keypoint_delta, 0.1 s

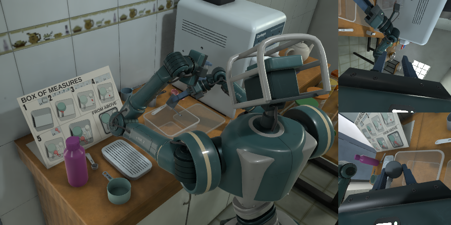R 78 750 1120, -83 54 -11, 25 53 81, 41. L 165 536 992, 55 45 70, 30 -89 34, 42. Base. Camera 956, 4 59 80, 100 -6 0

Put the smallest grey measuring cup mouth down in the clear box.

R481496494519535511519516503 L500500500 B500500500
